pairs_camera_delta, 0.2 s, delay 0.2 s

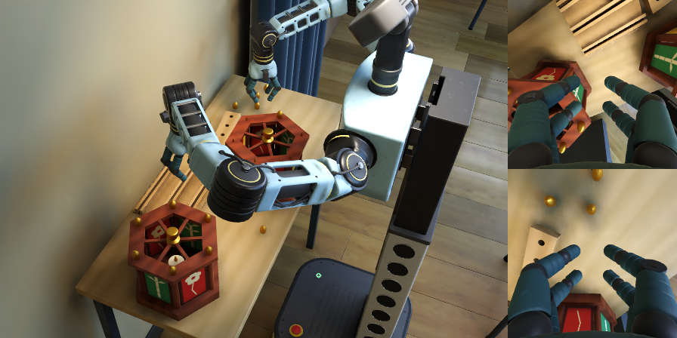R 25 -236 1840, -2 69 72, 98 -12 14, 27, tips 19 -22 131, 19 21 131, -19 22 131, -19 -22 131. L -164 -2 1424, -2 68 73, 78 -44 44, 28, tips 18 22 131, 19 -22 131, -19 -22 131, -19 22 131. Base. Camera 1285, 2 -68 -73

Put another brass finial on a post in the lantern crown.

R: position x=-10 y=+14 z=+72 rotation rx=+0.6 ry=-0.3 rz=+0.3 grip=+1 thumb thumb_x=+0 thumb_y=+0 thumb_z=+0 index index_x=+0 index_y=+0 index_z=+0 middle middle_x=+0 middle_y=+0 middle_z=+0 ring ring_x=+0 ring_y=+0 ring_z=+0 | L: position x=+0 y=+0 z=+0 grip=-1 thumb thumb_x=+0 thumb_y=+0 thumb_z=+0 index index_x=+0 index_y=+0 index_z=+0 middle middle_x=+0 middle_y=+0 middle_z=+0 ring ring_x=+0 ring_y=+0 ring_z=+0 | base forward=+0 left=+0 turn_left=+0.0
